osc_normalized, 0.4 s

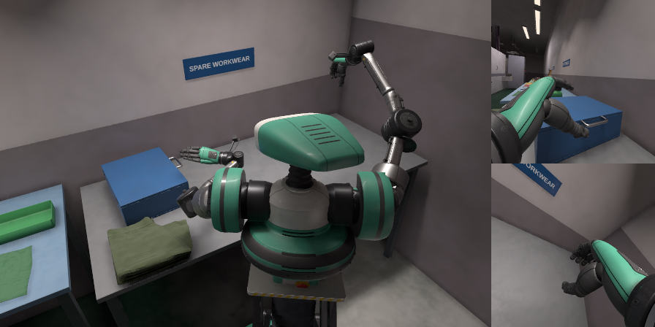R 674 -170 537, 25 5 -97, 92 30 25, 52, tips 15 13 124, 21 80 125, 4 81 125, -13 81 122, -27 83 109. L 562 464 218, 44 80 -41, 48 -60 -64, 96, tips 16 7 124, 21 -100 125, 4 -120 123, -14 -118 118, -28 -114 95. Base. Camera -696 46 1003, 83 12 -55, 11 -99 -4

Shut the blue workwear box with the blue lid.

[0.000, 0.000, 0.000, 0.000, 0.000, 0.000, -0.09, 0.000, 0.000, 0.000, 0.000, 0.000, 0.000, 0.000, 0.000, 0.000, 0.000, 0.000, 0.000, 0.000, 0.000, 0.000, -0.050, -0.061, 0.173, -0.205, -0.171, -0.003, -1.00, 0.000, 0.000, 0.000, 0.000, 0.000, 0.000, 0.000, 0.000, 0.000, 0.000, 0.000, 0.000, 0.000, 0.000, 0.000, 0.000, 0.000, 0.000]
